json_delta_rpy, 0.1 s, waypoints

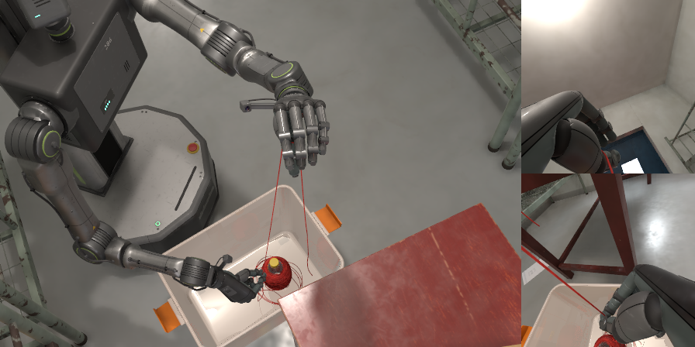R 627 -262 426, 25 73 -64, 71 -58 -39, 0, tips 17 51 147, 20 62 149, 8 54 75, -12 51 67, -26 50 60. L 793 -299 1331, 43 -90 -10, -7 8 -99, 13, tips 18 -40 148, 25 -71 149, 5 -72 149, -15 -72 145, -33 -75 130. Camera 1009 -769 2321, -24 39 -89, 93 35 -9

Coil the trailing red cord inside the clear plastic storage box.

{"right": {"position": {"x": 43.3, "y": 26.9, "z": -50.0}, "rotation": {"roll": -1.1, "pitch": -0.9, "yaw": -2.3}, "thumb": {"thumb_x": 5.2, "thumb_y": 31.9, "thumb_z": -15.4}, "index": {"index_x": 6.6, "index_y": -32.8, "index_z": -17.2}, "middle": {"middle_x": 0.0, "middle_y": 0.1, "middle_z": 0.0}, "ring": {"ring_x": -0.1, "ring_y": -0.5, "ring_z": 0.4}, "little": {"little_x": 0.5, "little_y": 0.0, "little_z": 0.0}}, "left": {"position": {"x": -0.3, "y": 0.2, "z": 0.2}, "rotation": {"roll": 0.2, "pitch": 0.0, "yaw": 0.7}, "thumb": {"thumb_x": -0.2, "thumb_y": 0.0, "thumb_z": 0.0}, "index": {"index_x": 0.0, "index_y": -0.2, "index_z": 0.1}, "middle": {"middle_x": 0.0, "middle_y": 0.2, "middle_z": 0.2}, "ring": {"ring_x": 0.0, "ring_y": -0.1, "ring_z": 0.0}, "little": {"little_x": 0.1, "little_y": -0.1, "little_z": 0.0}}}
